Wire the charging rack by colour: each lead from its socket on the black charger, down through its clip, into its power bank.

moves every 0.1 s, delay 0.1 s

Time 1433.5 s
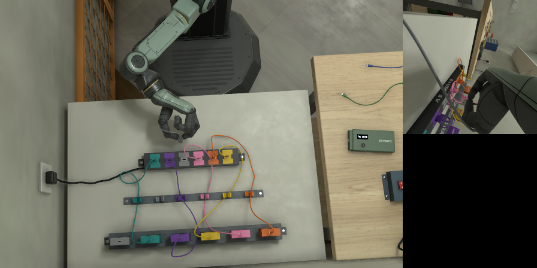C578 R484833312504544410600497503002t523540630i525568632m508554577r486551569e498825428

R486510487519503499500
R487512486516503499500t500506497i501493496
R491513487511502499500t500507497m500500499r500500499
R499511490
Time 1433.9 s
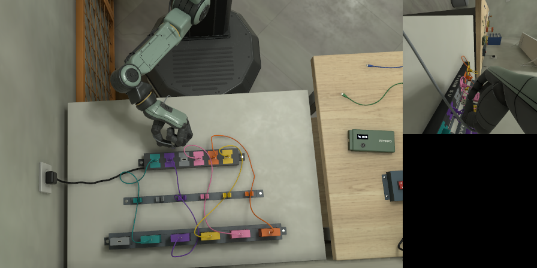C578 R479839307502563423600495499002t522540630i525568632m508554577r486551568e491823418

R507508492
R513506495
R515504496t501506497i501494497
R514502495
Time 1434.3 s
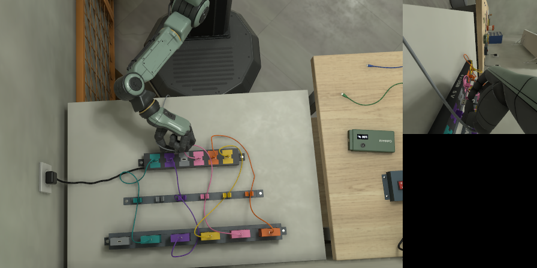C578 R483842304502564423600495498002t522540630i525568632m508554576r486551568e493823417

R512502494m500500501
R509502494500500500500r500500501
R506502494
R503502495
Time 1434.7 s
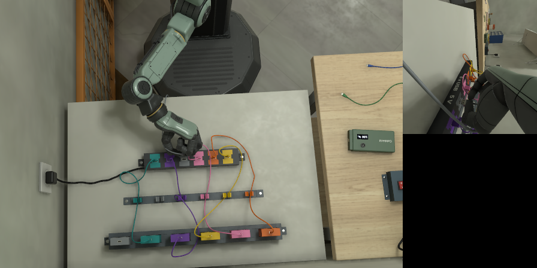C578 R488843301502564423600495498002t522540630i525568632m508554577r486551568e493823416

R501502497
hold
hold
hold
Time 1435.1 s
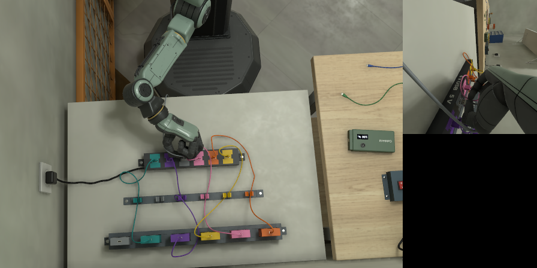C578 R488843300502564423600495498002t522540630i525568632m508554577r486551569e493823416

hold
hold
hold
hold
